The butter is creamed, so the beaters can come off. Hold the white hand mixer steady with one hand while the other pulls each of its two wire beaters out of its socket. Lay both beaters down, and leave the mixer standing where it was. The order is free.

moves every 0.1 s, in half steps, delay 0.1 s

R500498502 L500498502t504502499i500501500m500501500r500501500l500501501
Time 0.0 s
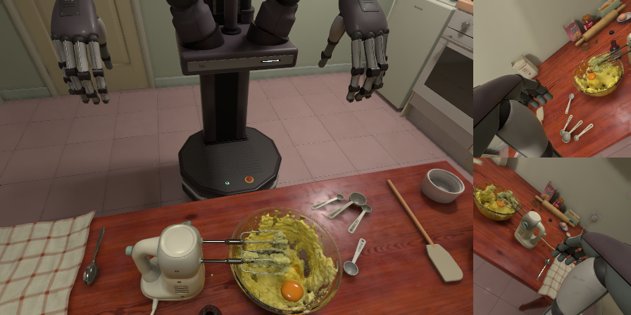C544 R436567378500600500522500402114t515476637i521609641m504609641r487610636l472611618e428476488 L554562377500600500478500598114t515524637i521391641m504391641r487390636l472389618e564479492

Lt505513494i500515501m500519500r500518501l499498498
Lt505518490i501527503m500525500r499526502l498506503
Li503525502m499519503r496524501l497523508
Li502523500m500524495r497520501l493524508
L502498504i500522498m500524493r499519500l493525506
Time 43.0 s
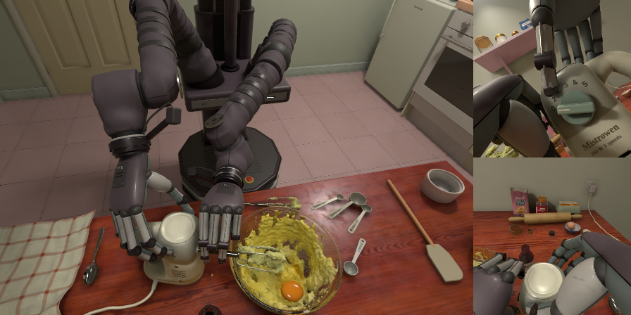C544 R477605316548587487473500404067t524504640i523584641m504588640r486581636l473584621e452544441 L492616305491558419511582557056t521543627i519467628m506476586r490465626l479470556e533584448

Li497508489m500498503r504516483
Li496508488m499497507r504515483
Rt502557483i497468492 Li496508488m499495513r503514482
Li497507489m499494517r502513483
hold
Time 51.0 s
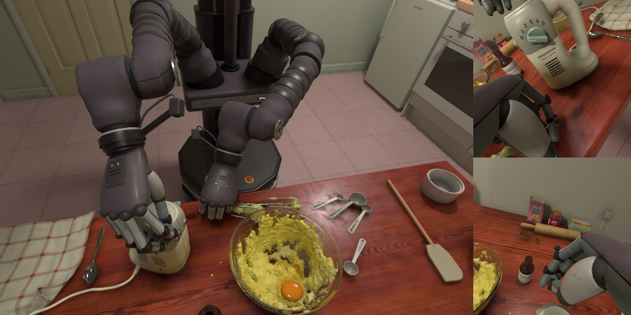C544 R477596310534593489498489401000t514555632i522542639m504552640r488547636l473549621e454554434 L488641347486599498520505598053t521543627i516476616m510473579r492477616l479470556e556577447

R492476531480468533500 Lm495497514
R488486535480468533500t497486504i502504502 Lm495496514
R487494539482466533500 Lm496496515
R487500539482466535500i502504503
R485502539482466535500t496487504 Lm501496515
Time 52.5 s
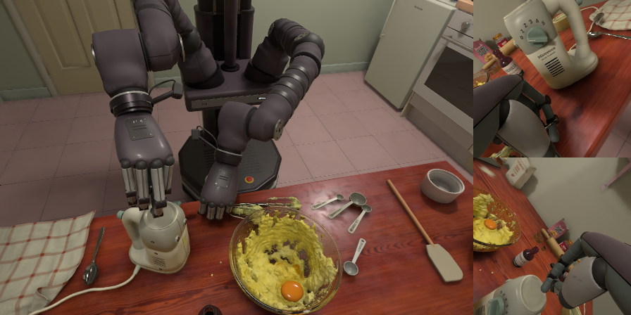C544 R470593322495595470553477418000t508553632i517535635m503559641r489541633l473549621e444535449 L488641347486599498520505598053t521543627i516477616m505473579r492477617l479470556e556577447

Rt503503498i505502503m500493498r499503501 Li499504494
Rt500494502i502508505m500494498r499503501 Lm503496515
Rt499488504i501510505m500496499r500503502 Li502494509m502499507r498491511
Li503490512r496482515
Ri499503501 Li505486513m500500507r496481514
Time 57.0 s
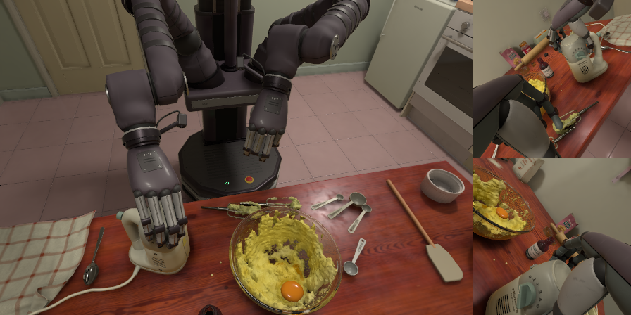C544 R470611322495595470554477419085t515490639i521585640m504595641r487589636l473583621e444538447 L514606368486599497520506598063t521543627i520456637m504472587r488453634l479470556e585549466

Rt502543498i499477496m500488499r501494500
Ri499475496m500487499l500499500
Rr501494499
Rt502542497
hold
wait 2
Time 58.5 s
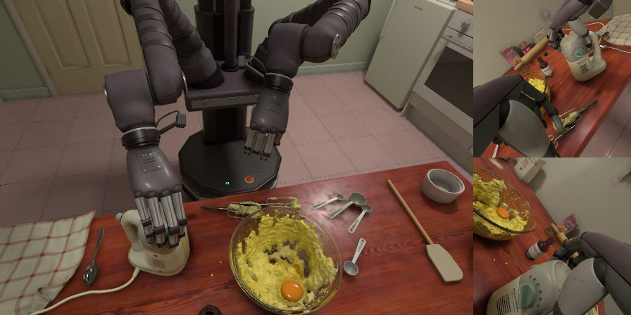C544 R471610321496595471555478420081t515494640i520586641m504593641r487587636l473587621e443539446 L514606369486599498520505598064t521543627i520456637m504472587r488453634l479470556e585549467

R519492481498488500500
R521494479498486500500
R518496477498486500500t500540497i499481496r501493499
R520496477498486498500
R520496477498486498500
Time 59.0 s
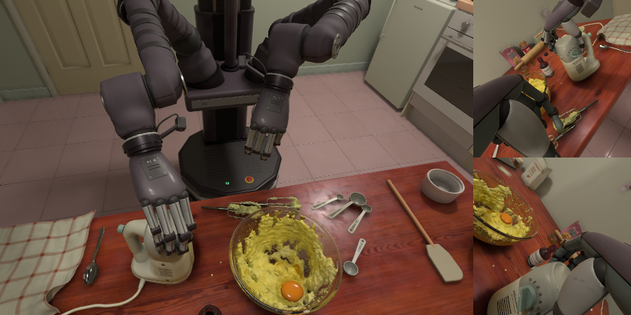C544 R474610317498596471562478425076t516495640i521581641m504592641r486587636l473587621e442545441 L514606369486599498520505598064t521543627i520456637m504472587r488453634l479470556e585549467

R520496477496486498500
R521496479496486498500
R521496479496486498500
R521496481496488498500t499540497m500489498r503493499
R515498483496490498500
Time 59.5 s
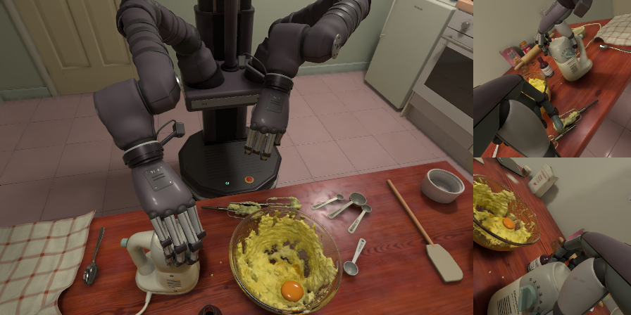C544 R478610313501596471569479431076t515495640i521581640m504592641r486587636l473587621e443553436 L514606369486599498520505598064t521543627i520456637m504472587r488453634l479470556e585549467

R511500489
R508502493498496498500
hold
hold
hold
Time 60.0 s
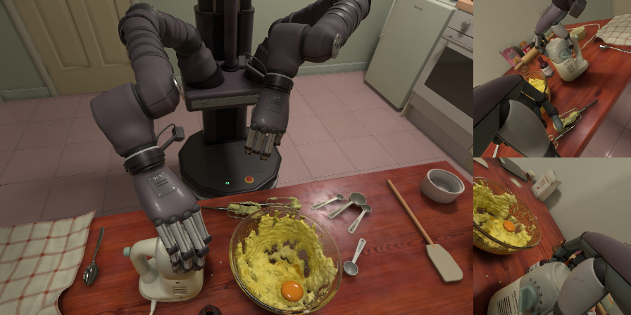C544 R480610310502596471572478434076t515495640i521581640m505592641r486587636l473587621e445558433 L514606369486599498520505598064t521543627i520456637m504472587r488453634l479470556e585549467

hold
hold
hold
hold
hold
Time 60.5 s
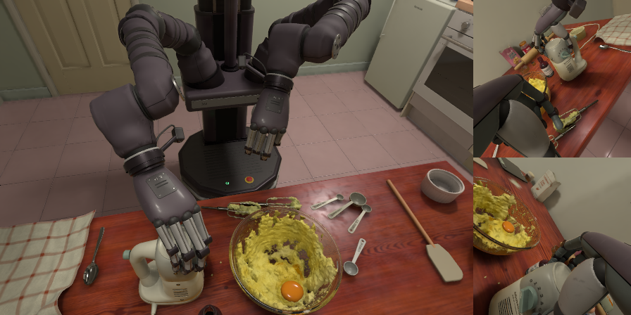C544 R480610310503595470572477434076t513496640i521580640m505592641r486588636l473587621e445558433 L514606369486599498520505598064t521543627i520456637m504472587r488453634l479470556e585549467

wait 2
Rt501539495i499480496m499485497l500496500
Rt500522499i499489498m499492499r501495500l500498500
Rt500502500i500499500m500499500r500499500l500501500
Rt500498500i500502500m500502500r500502500l500505500
Rt500496500i500505500m500504500r501504500l500506500
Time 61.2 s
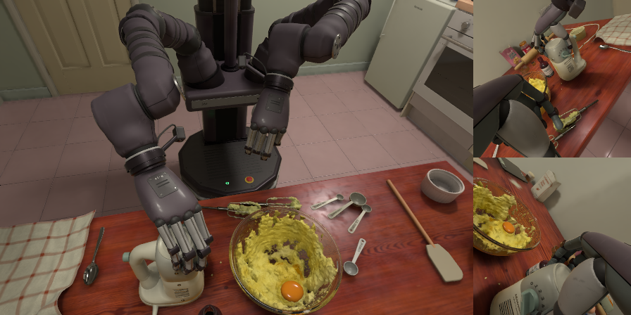C544 R481610310503595470572478434073t515497640i521579640m505592641r486588636l473585621e445558433 L514606369486599498520505598064t521543627i520456637m504472587r488453634l479470556e585549467

Rt500491500i500514500m500509500r501509500l500513500
Rt500482498i499531499m500518499r502520499l499521498
Rt500484498i500528499r502519498l499518497
Rt500489498i500513500m499507500r501512499
Ri500500501r500502500
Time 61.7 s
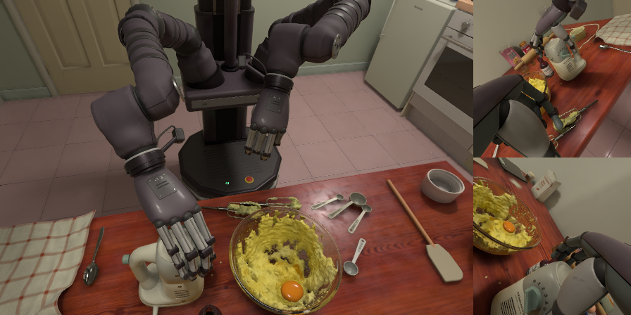C544 R480610310503595470572477434114t515479638i521610640m505610640r487609635l472609619e445558433 L514606369486599498520505598064t521543627i520456637m504472587r488453634l479470556e585549467

Ri500497501m500498501r500499501
Rm500499500r500498501
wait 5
R500492504
R500484504
R500466506
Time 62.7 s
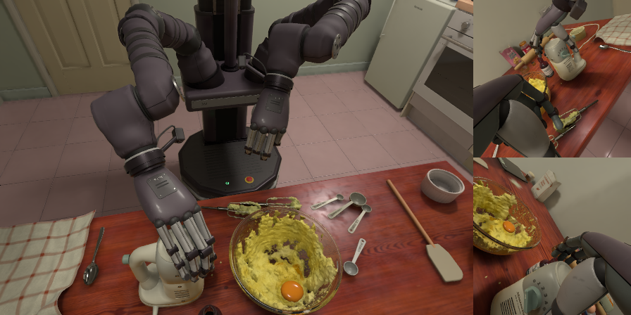C544 R480610310503595470572477434114t515475637i521610641m504610641r488610636l472611618e445558433 L514606369486599498520505598064t521543627i520456637m504472587r488453634l479470556e585549467

R501444508
R497422512
R491408519
R482410529
R465424547
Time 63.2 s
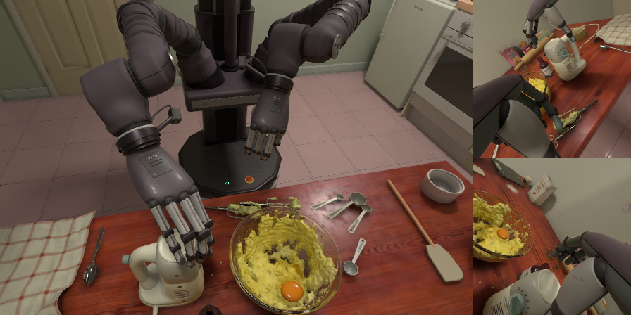C544 R480598312503595470572477434114t515475637i521610641m504610641r488610636l472611618e446555435 L514606369486599498520505598064t521543627i520456637m504472587r488453634l479470556e585549467

R452442561
R441456572
R439464574
R439468574
R446472566
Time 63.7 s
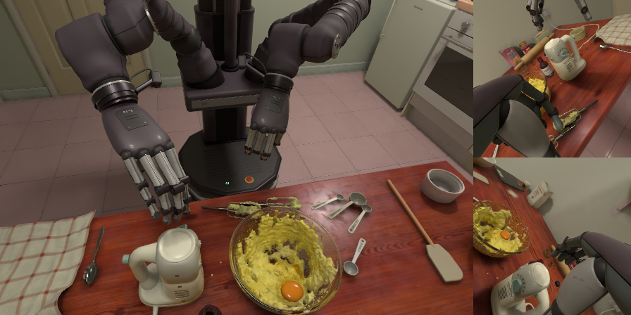C544 R470587324503595470572477434114t515475637i521610641m504610641r488610636l472611618e436542445 L514606369486599498520505598064t521543627i520456637m504472587r488453634l479470556e585549467

R459478551
R474486534
R487492519
hold
hold
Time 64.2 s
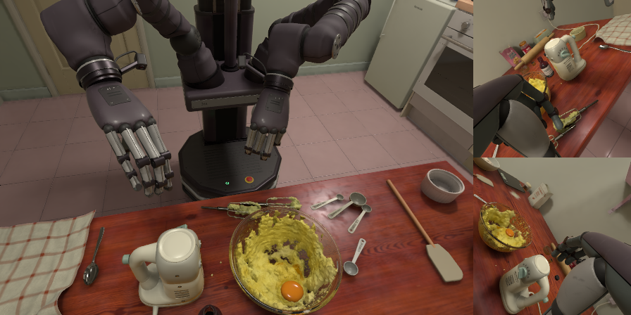C544 R463584332503595470572477434114t515475637i521610641m504610641r488610636l472611618e429535455 L514606369486599498520505598064t521543627i520456637m504472587r488453634l479470556e585549467

hold
hold
hold
hold
hold
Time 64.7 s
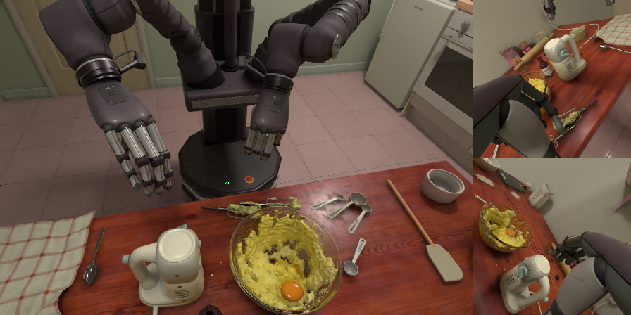C544 R463584332503595470572477434114t515475637i521610641m504610641r488610636l472611618e429535455 L514606369486599498520505598064t521543627i520456637m504472587r488453634l479470556e585549467

hold
hold
hold
hold
hold
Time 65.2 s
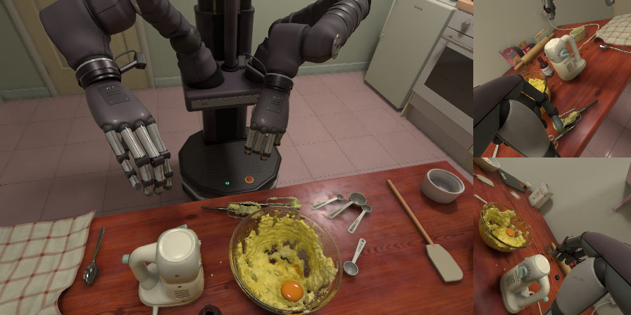C544 R463584332503595470572477434114t515475637i521610641m504610641r488610636l472611618e429535455 L514606369486599498520505598064t521543627i520456637m504472587r488453634l479470556e585549467

done
